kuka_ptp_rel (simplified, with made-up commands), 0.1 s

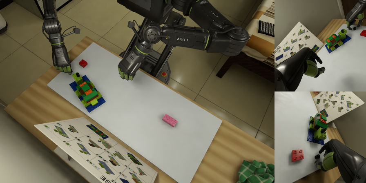R joints 76 43 -86 94 77 -48 3, 537 -114 32, 1 0 -100, 65 76 1, 17, tips 15 25 124, 15 70 125, 7 43 74, -10 40 66, -21 39 60. L joints 105 63 -97 125 72 -67 51, 453 202 169, 0 1 -100, -96 28 0, 5, tips 15 -32 125, 15 -61 126, 6 -44 74, -10 -40 66, -22 -39 59. Torso joints 313. Base. Camera 808 480 877, -39 -25 -89, -58 81 3

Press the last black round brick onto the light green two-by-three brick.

R: PTP_REL {A1 -0.03, A2 -0.02, A3 -0.02, A4 0.07, A5 -0.11, A6 0.01, A7 0.13}
R: GRIP(9.3)
L: GRIP(4.8)
